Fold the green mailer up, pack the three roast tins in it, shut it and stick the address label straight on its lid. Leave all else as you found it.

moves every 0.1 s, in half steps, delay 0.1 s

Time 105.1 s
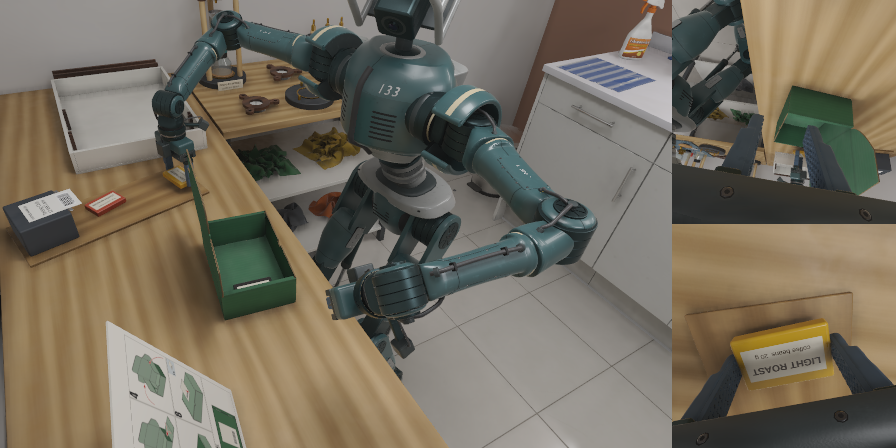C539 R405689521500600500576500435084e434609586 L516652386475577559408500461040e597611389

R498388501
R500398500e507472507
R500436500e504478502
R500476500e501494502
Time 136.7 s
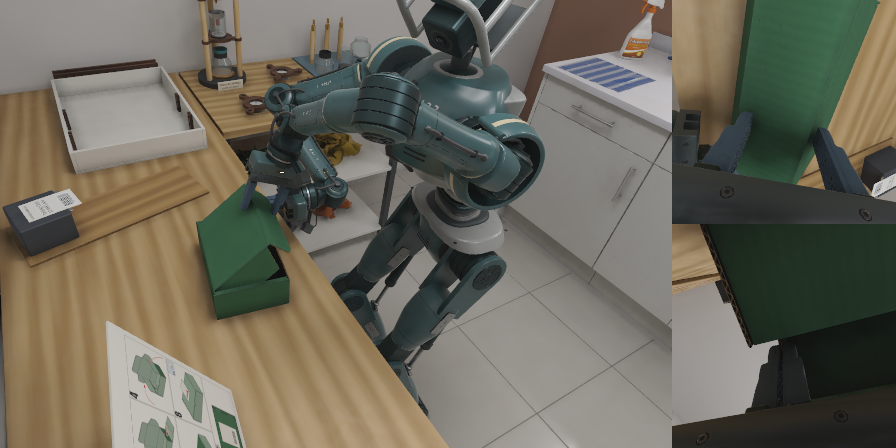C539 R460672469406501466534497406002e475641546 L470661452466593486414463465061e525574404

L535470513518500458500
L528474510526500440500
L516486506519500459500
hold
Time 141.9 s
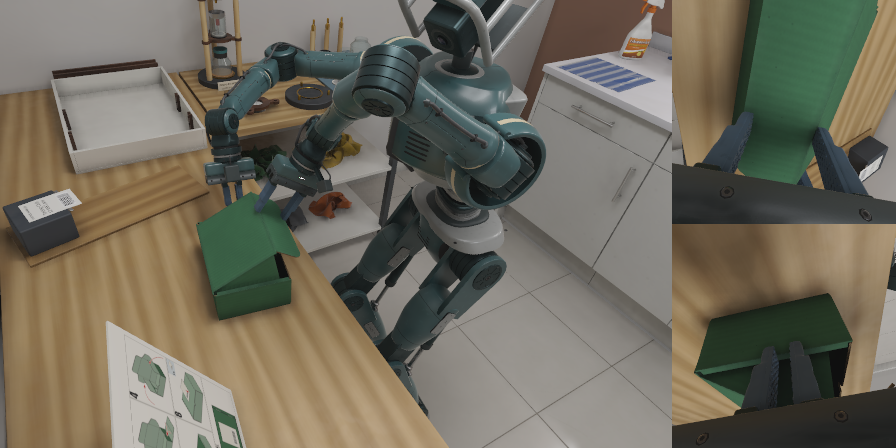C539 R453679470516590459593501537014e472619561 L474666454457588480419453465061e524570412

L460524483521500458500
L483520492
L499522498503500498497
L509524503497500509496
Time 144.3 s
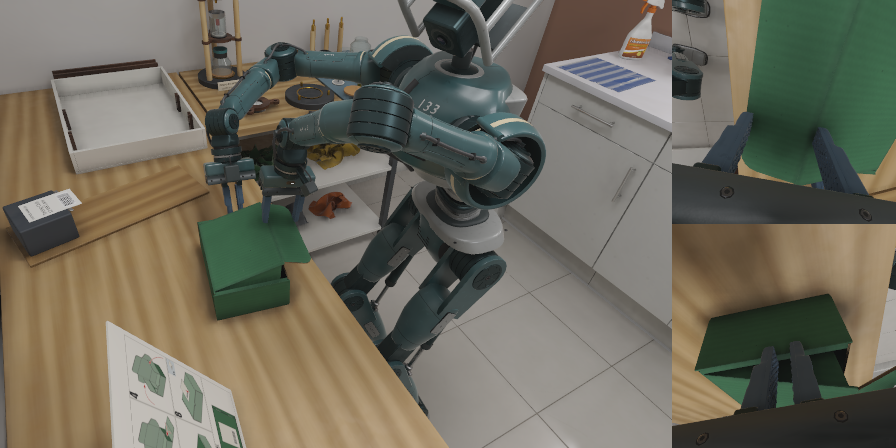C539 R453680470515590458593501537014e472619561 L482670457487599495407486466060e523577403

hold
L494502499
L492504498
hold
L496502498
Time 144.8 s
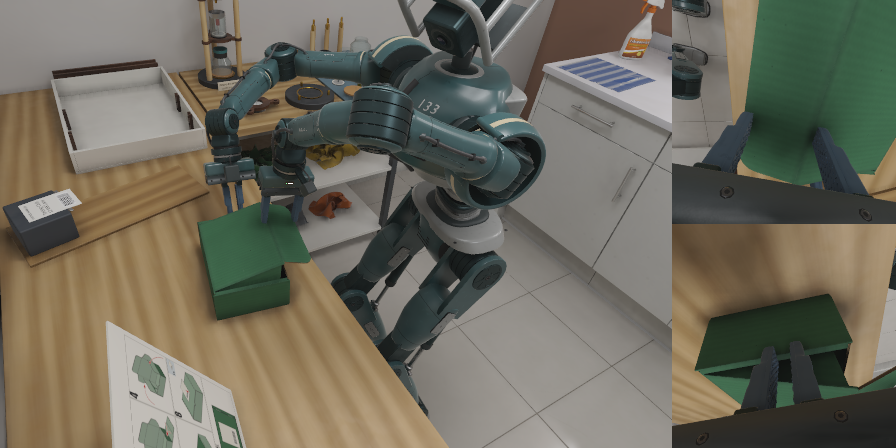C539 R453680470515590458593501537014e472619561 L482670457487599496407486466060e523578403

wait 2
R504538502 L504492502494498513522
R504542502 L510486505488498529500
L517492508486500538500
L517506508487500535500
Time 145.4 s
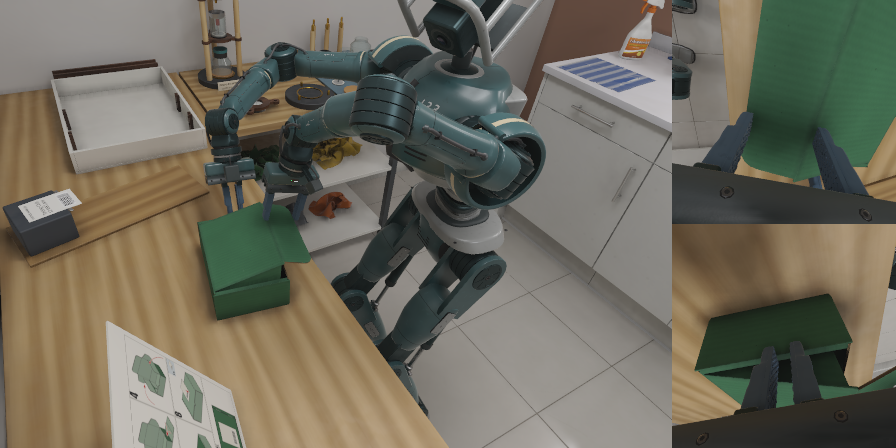C539 R453680470516590458593501537014e472620561 L483668457477597491409475466060e524573406

L510508505493500522500e502476544
hold
L496502498
hold
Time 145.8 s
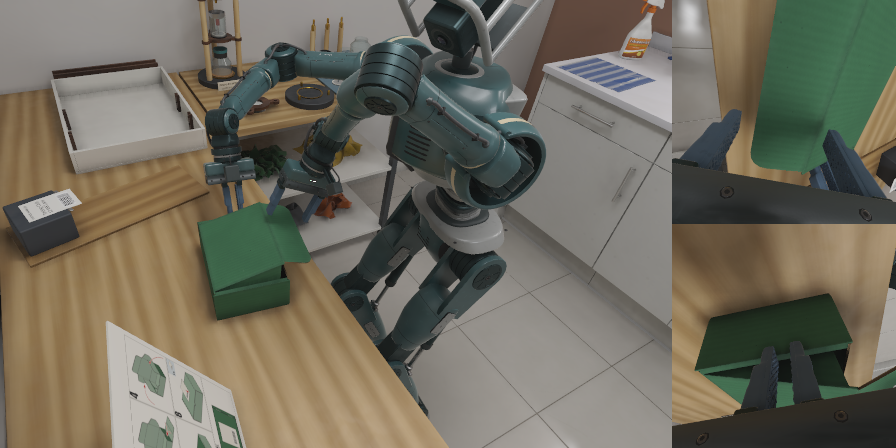C539 R453680470516589458593501537014e472620561 L486669458460591485415458469082e525567414

L494504499500500500500
hold
hold
L496502498
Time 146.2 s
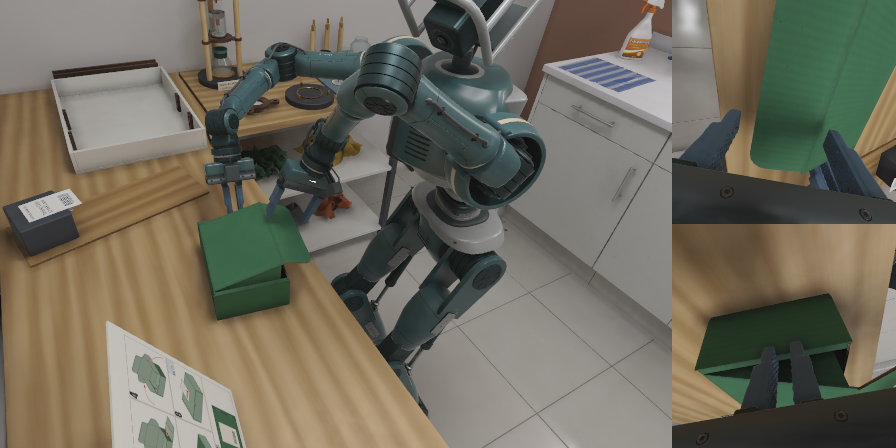C539 R453680470516589458593501537014e472620561 L486669458460590485415457469082e525567414

hold
L493504497500500500516
L484510494499500503500
L471516488498500504500
L465518487496500505500
L466514488497500507500
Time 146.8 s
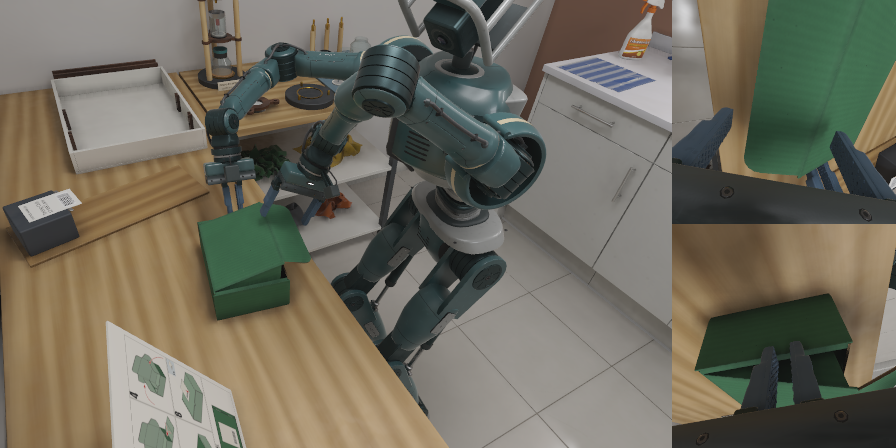C539 R453680470516589458593501537014e472620561 L483670457458590485416455469098e524568415

L462506486497500507500
L458496482497500507500
L452490481e500510481
L449492480501500502500e497522469
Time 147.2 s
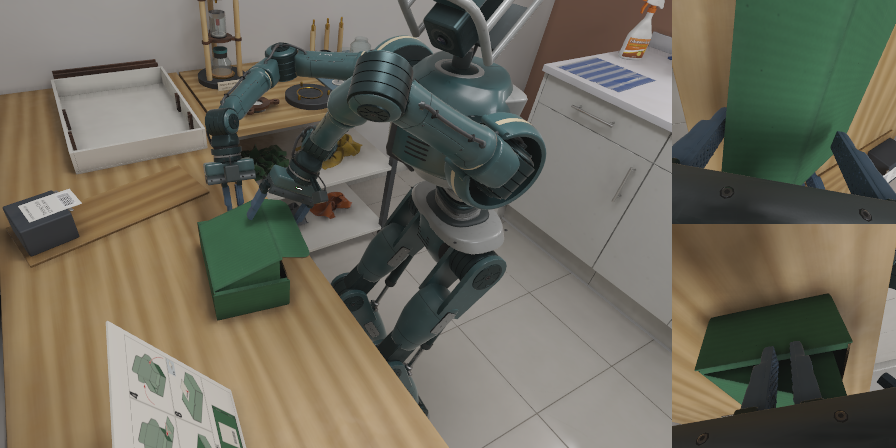C539 R453680470516589458593501537014e472620561 L476671454454587482418451470098e523570415

L449494480e497522473
L452496481e496516483
L458500482501500497500e494524480
L463504483501500494500e491532472
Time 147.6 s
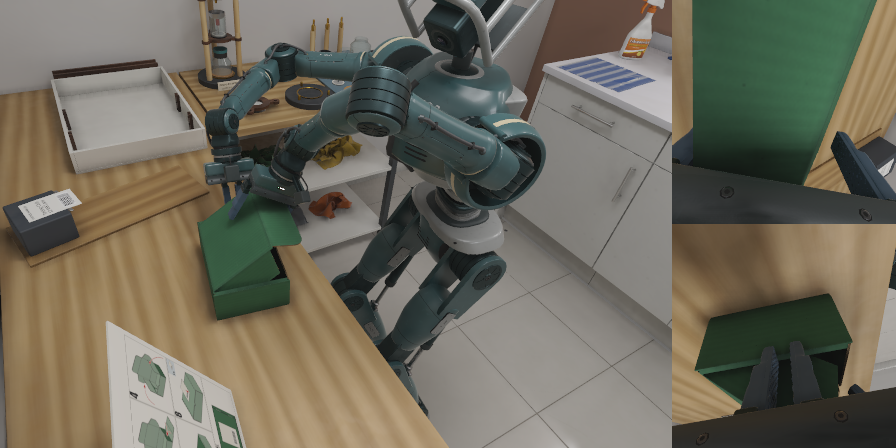C539 R453680470516589458593501537014e472620561 L466669451453587483419450470098e522575409

L476506489503500493500e494526480
Le497510492
hold
hold
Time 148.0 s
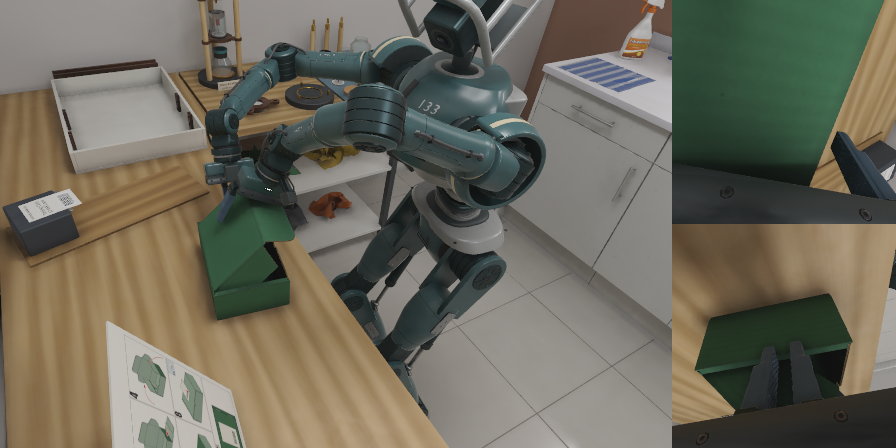C539 R453680470516589458593501537014e472620561 L462669449456588484417453469098e521579406

L506496501500500500500
L516484506
L529458512
L536434515
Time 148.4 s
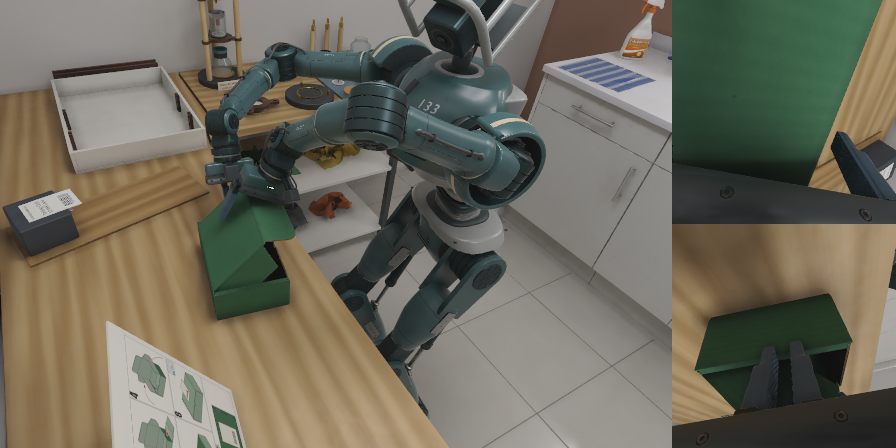C539 R453680470516589458593501537014e472620561 L465666450456588484417453469098e523575405

L538420514502500496500
L532424513503500491500e537460488
L512446504507500478500e521484484
L496466498513500468500e504510481
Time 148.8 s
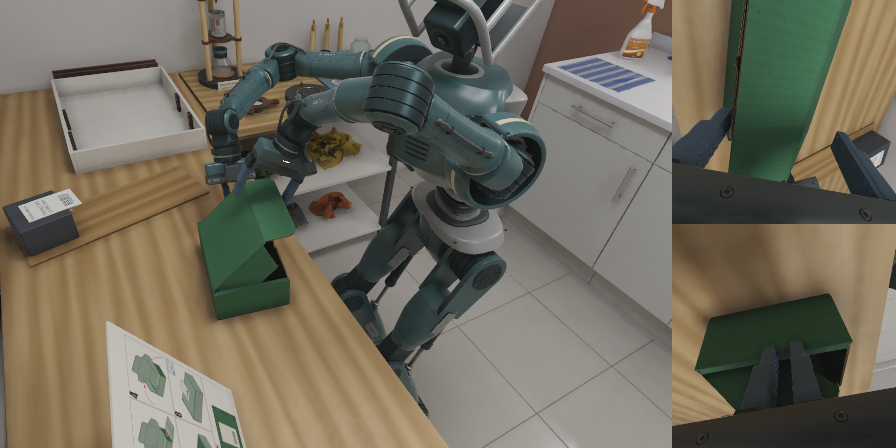C539 R453680470516589458593501537014e472620561 L473650453459590485415457469098e530568403

L491486497510500475500
hold
hold
hold
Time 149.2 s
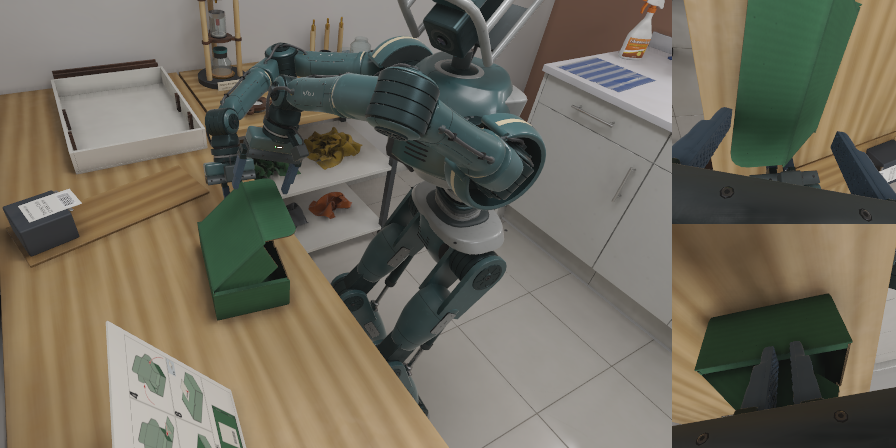C539 R453680470516589458593501537014e472620561 L472647453472596490410471467098e529570401

hold
hold
hold
L493504497
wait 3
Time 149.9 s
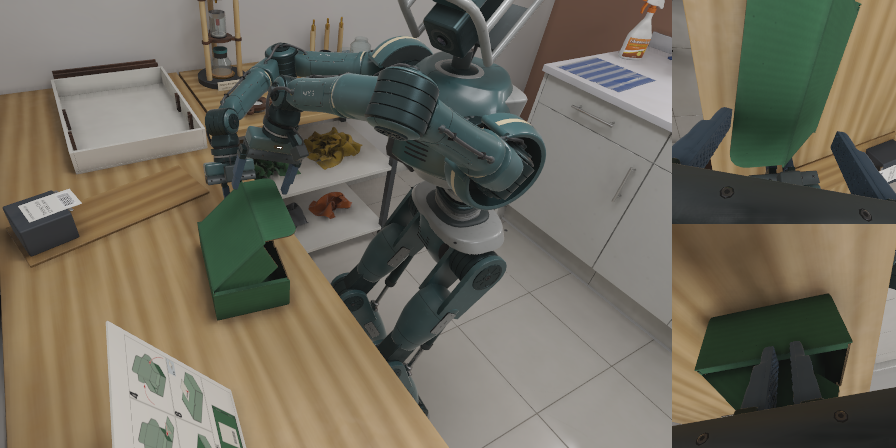C539 R453680470516589458593501537014e472620561 L472647453472595490410470467098e529570401

L497506499502500496462
L497508499503500491500
L496512498503500491500
L495518496503500491500
L496530498502500492500
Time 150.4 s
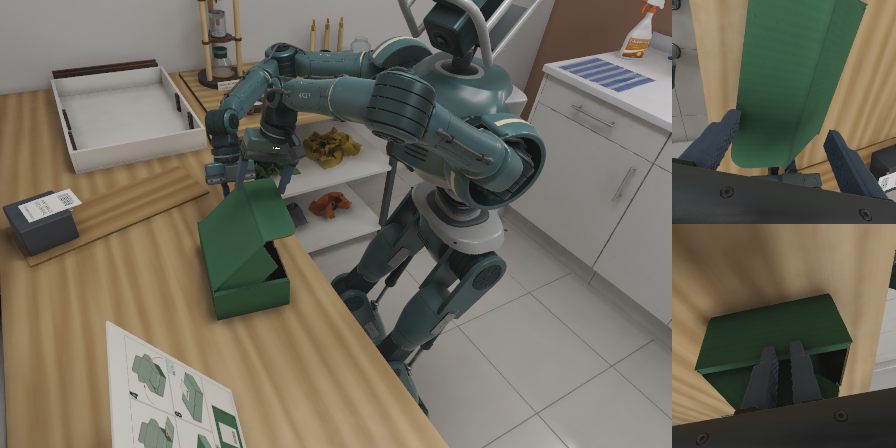C539 R453680470516589458593501537014e472620561 L472648453476597491409475466078e528571400

L496540498501500497500
L493544497493500519500
L489540498487500535500e502476525
L482536495490500528500e496484527
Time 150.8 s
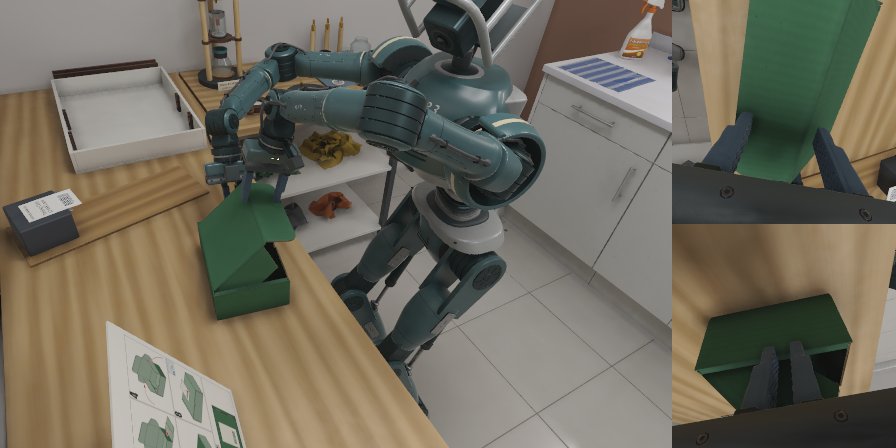C539 R453680470516589458593501537014e472620561 L472655453475596490410473466060e526574401

L475538490e488508515
L467538486503500491500
L464536485510500475500
L466530484513500465500
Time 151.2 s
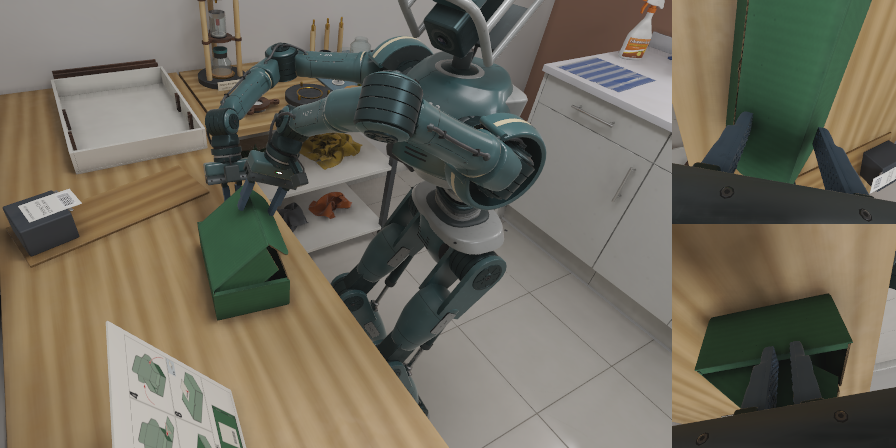C539 R453680470515589458593501537014e472620561 L468663452467594488412465467061e523577403

L470526486515500464500
L479516490509502477500
L488510493503502491500
hold
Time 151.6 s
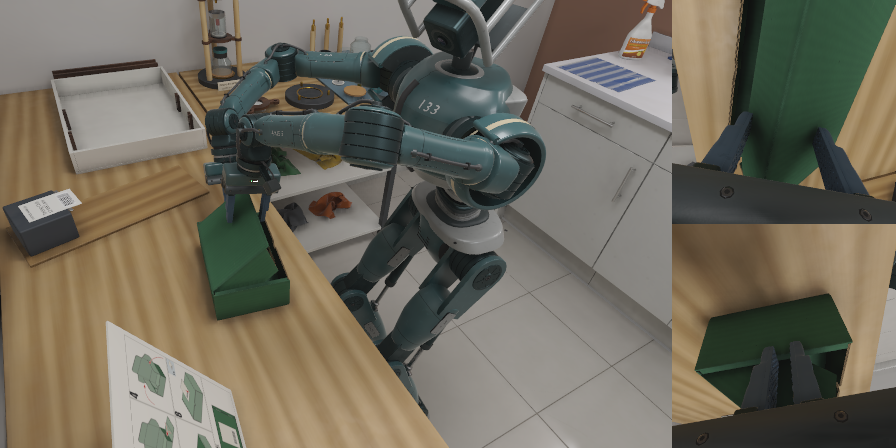C539 R453680470516589458593501537014e472620561 L464666450486599495407485466061e520585402

L495504496500500500497
L495504496500500500496
hold
L496506498500500500500
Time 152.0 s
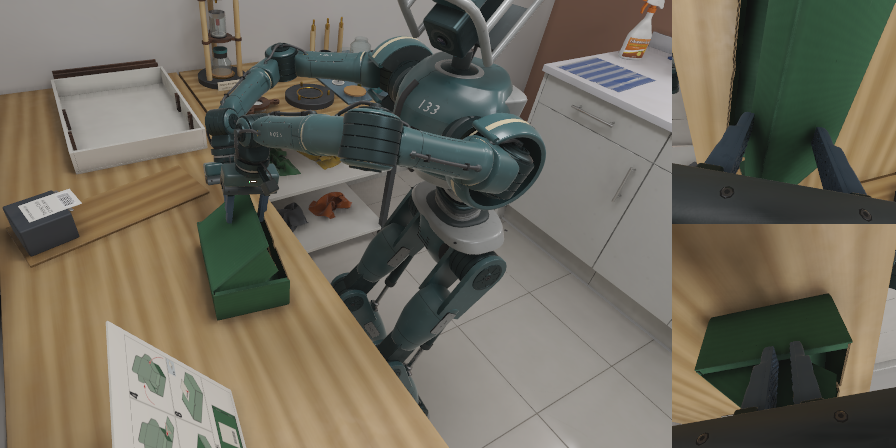C539 R453680470516589458593501537014e472620561 L464666450486599495407485466057e520585402

L500516500495500510503
L506526501491500520500e505476511
L507530503491500520500
L507526503494500513500
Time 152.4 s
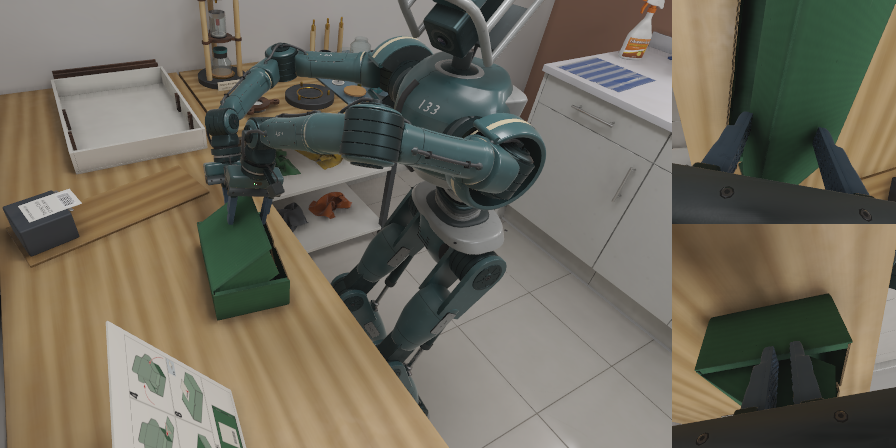C539 R453680470516589458593501537014e472620561 L465669450477597491409475467061e521581403

L509528503497500507497
L516528506500500500500
L538520514508500483500
L557512522513500465500
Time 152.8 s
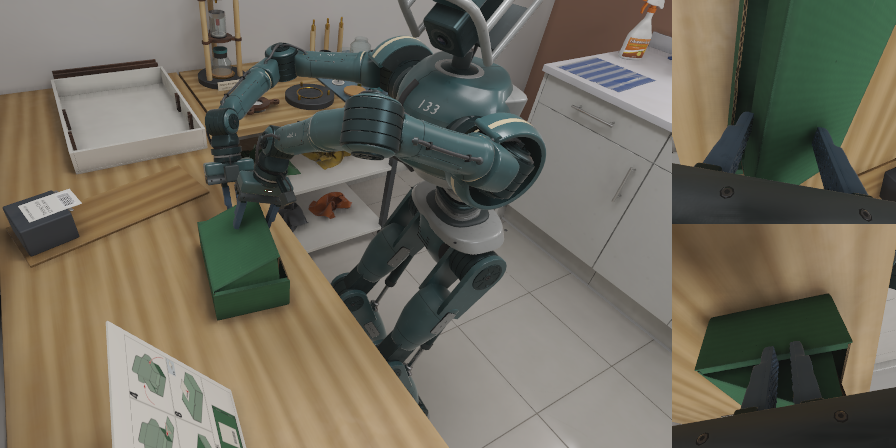C539 R453680470516589458593501537014e472620561 L467673451471595489411469467059e520581404

L554510520515500457500
L535514513515500461500
L519528507510500475503e491530494
L509540503e491520504
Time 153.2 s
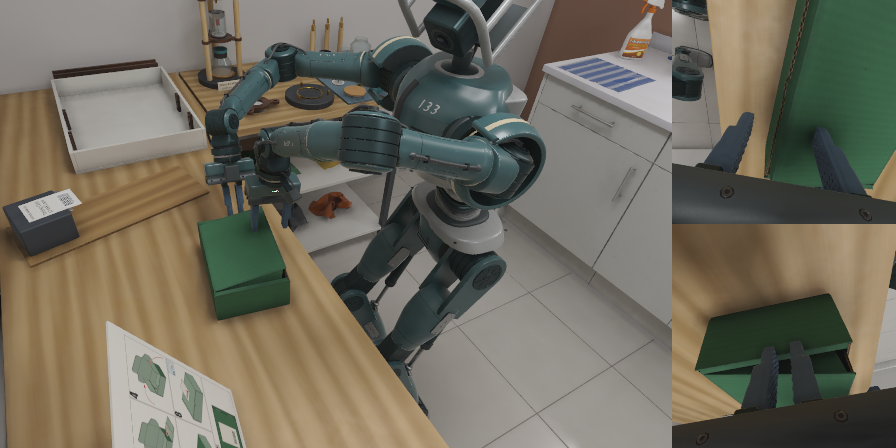C539 R453680470516589458593501537014e472620561 L478675455498600499406498465058e519588401

L504532502
hold
L497506499
hold
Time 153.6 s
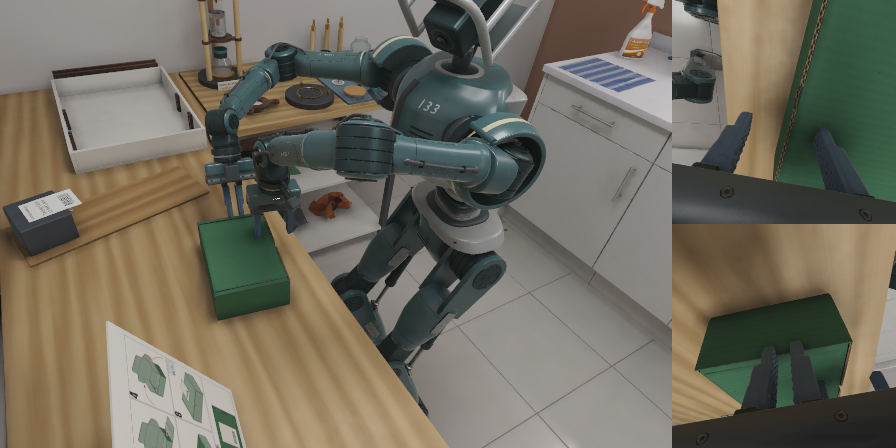C539 R453680470516589458593501537014e472620561 L479680456499600499406499465061e518590402

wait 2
R501498502504500500522 L496480500502500499460
R500454500500500500500 L494450499500500500460
R498410497 L494418499498500501460e522456493
R498398508500502504500e500448512 L506406494500500500463e528450489
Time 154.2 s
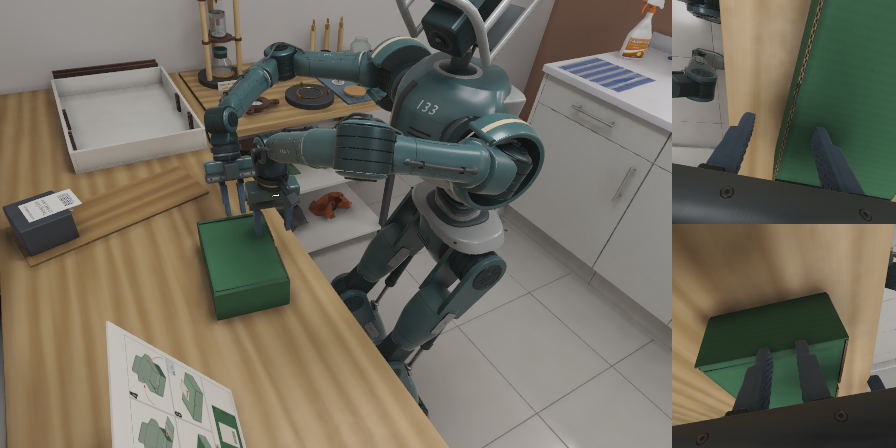C539 R453676469516589458593501538028e472618562 L478675455500600500406500465051e519588401

R484434549504504514500e513454542 L532426458500496500500e547454455
R468476590507508526500 L558458417500490500500e569464422
R461498613509510532500 L574478397500488500500e585476407
R461500616508512535500 L579480394502486499500e598484408
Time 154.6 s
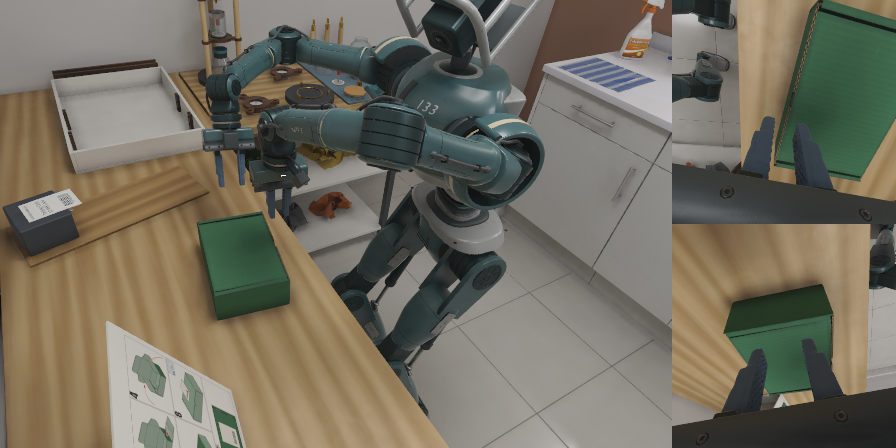C539 R450662479506591460593509535036e475610570 L484660447499600499407499462015e529578392

R460500614507512533500 L579480394502488499500e607494414
R460502614509510532500 L579480394499488498500e614504419
R460500614509510532500 L577480395499488498500e619522423
R460500614510512534500 L579478394499486498500e627546425
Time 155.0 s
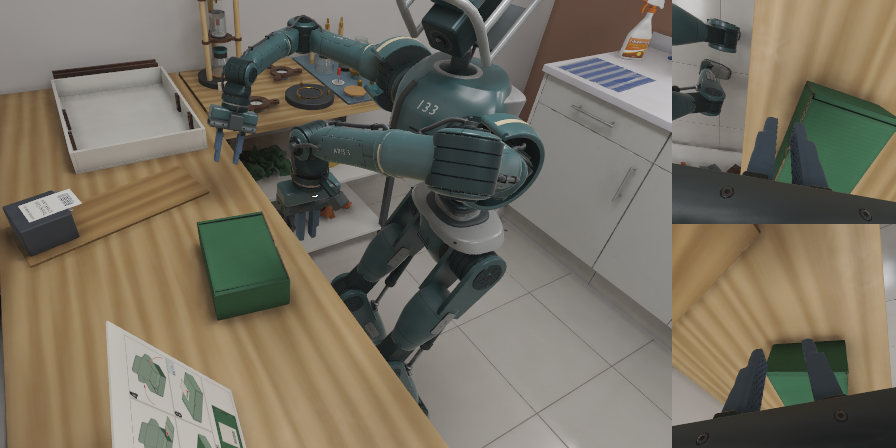C539 R442661503481592465591530528036e486609589 L500655425499600500411499454014e551577374

R460500614508512535500 L579480394499488498500e631562434
R458500615508512535500 L576480396499488498500e630574447
R458500615509510532500 L559486419499490498500
R459500610509510532500 L541492445499492498500
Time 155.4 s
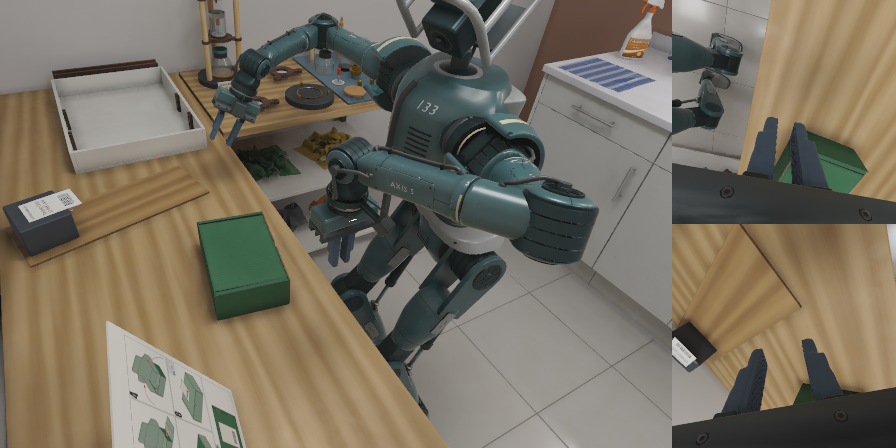C539 R433661527456586474583550524036e500611603 L516650404499600501416500446014e578588360

R468500587507508526500 L519496471
R480500558504506517500 L507500488
R490500528503504508500 L501502497
hold
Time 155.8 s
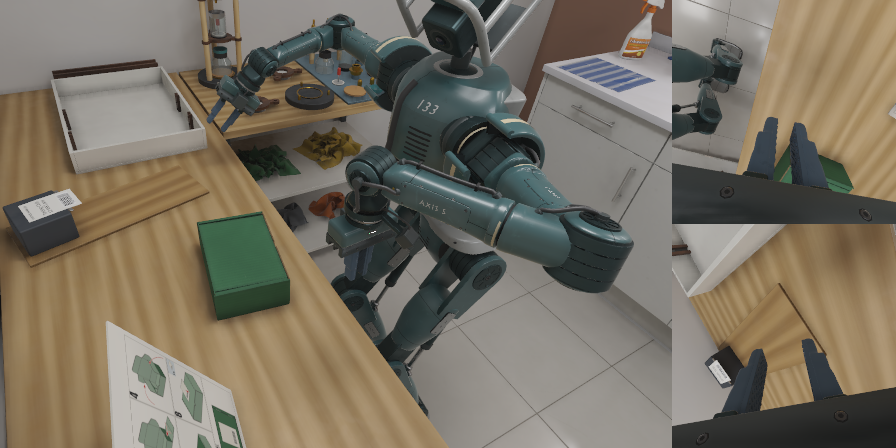C539 R427661547439577481574564522036e513613611 L522649396500600500417500444014e587594358

hold
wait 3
R500502500 L500500500
L503498501
hold
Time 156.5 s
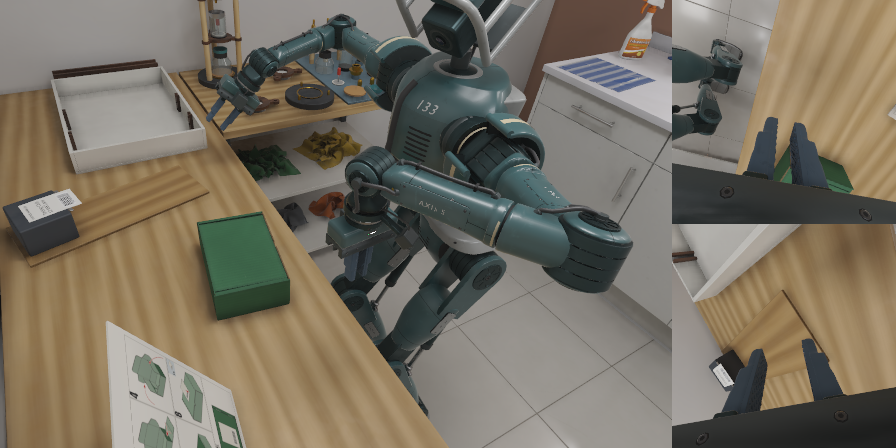C539 R427661547438577482574564522036e512613611 L522649396500600500417500444014e587594358

L503498501
hold
hold
B500500501
B501498509
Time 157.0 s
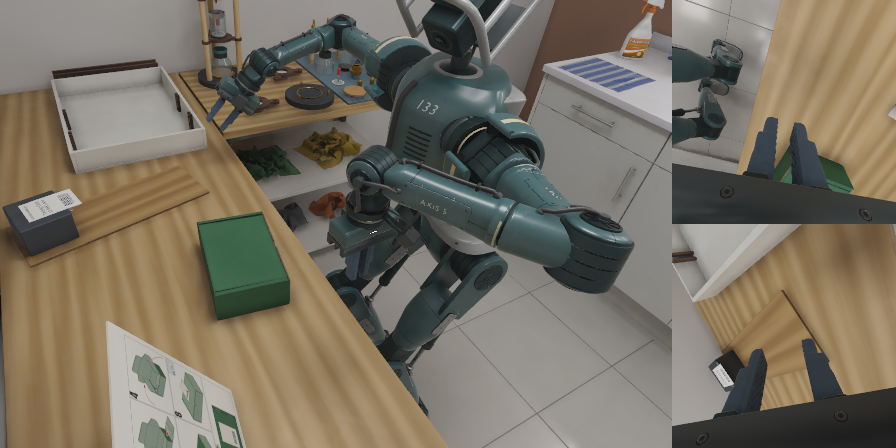C539 R427661547439577482574564522036e512613611 L522649396500600500417500443014e588594358

B504496522
B506494537
B508493550
B510491561
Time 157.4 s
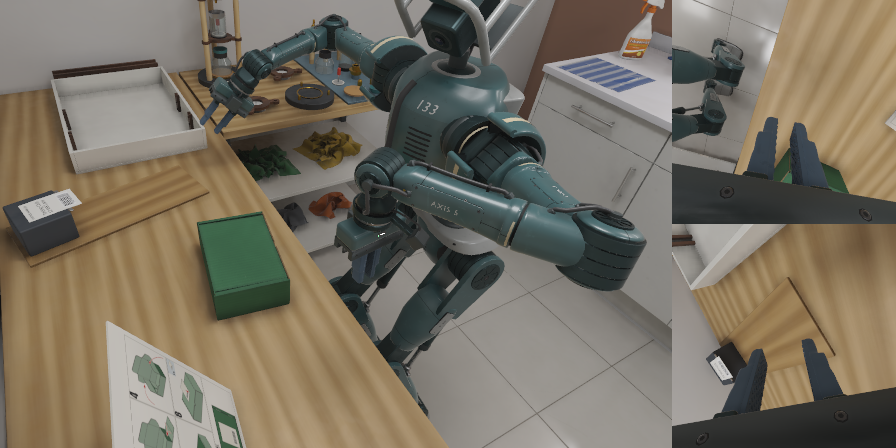C539 R421661536440577477572564527036e499613605 L527649394500600500422500437014e597594361

B512489570
B512488575
B512489576
B512489575
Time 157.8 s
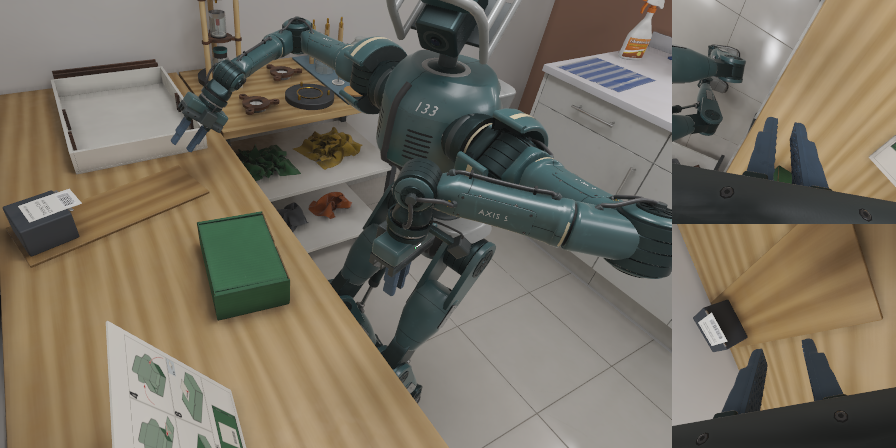C539 R409661506446577466565564541036e470613589 L542649388500600500436500423014e618594370

B512489571
B510490562
B509492552
B506494540
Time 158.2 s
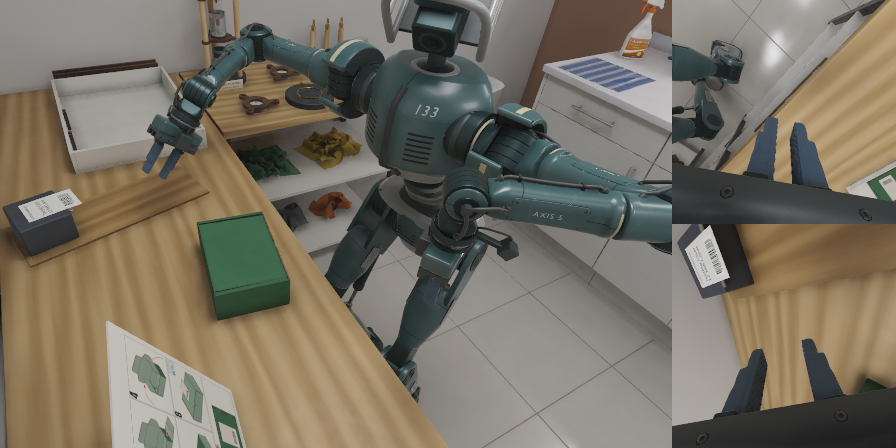C539 R404661478453577457557564552036e452613573 L556649385500600500451500413014e631594380

B504497526
hold
hold
hold
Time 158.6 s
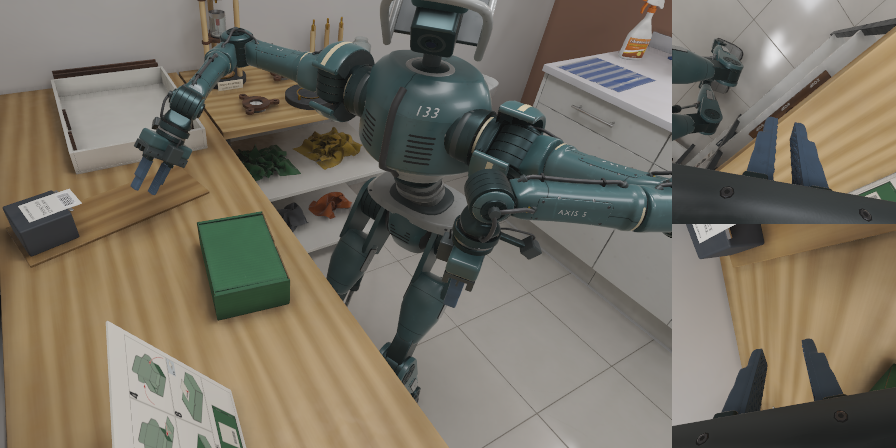C539 R403661464457577453552564557036e444613563 L563649385500600500458500409014e638594385

hold
hold
hold
R461494518
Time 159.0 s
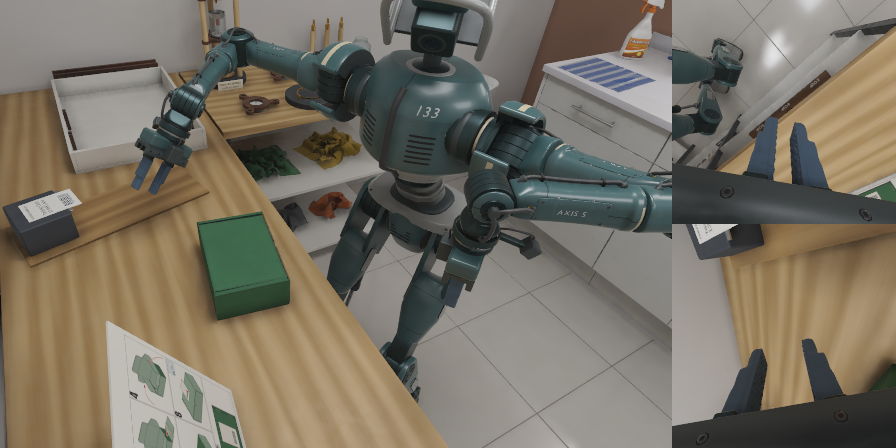C539 R403661465457577453552564557036e444613564 L562649385500600500458500409014e638594385

R423488536
R404486543
R404486543
R406486542
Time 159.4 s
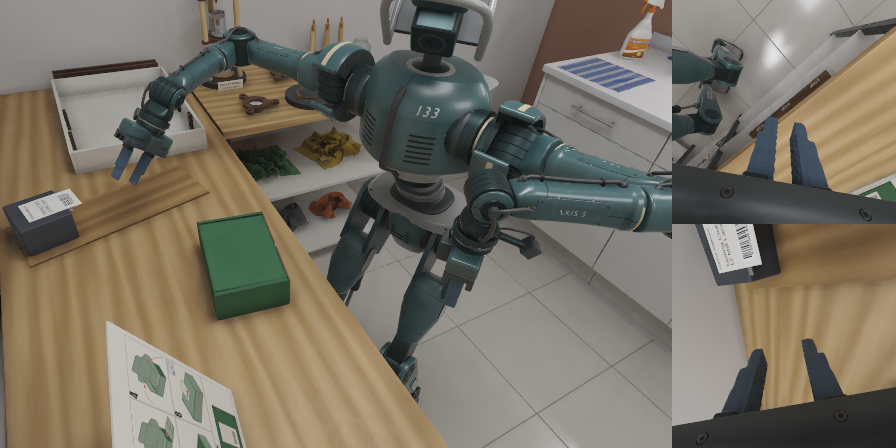C539 R386659473457577453552564557036e445613565 L562649385500600500458500409014e638594385

R406492542500502500500
R410514542
R419536536
R438540529
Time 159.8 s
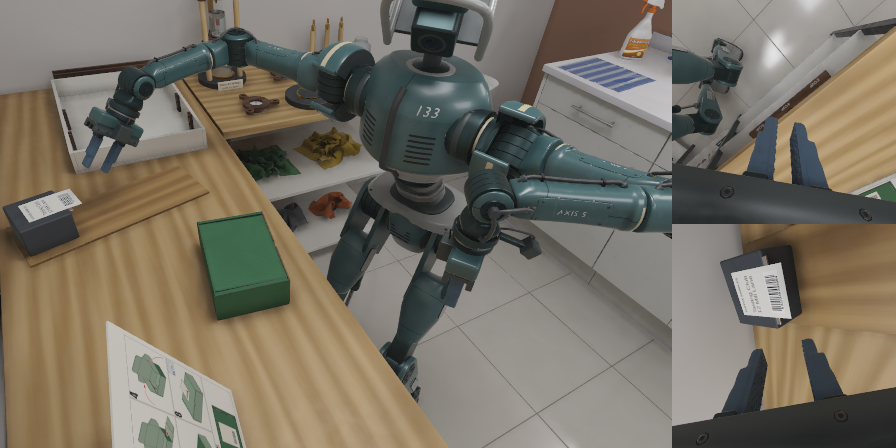C539 R370660480457577453553564556036e443613563 L562649385500600500458500409014e638594385

R458528520
R480512510
R493504504
hold
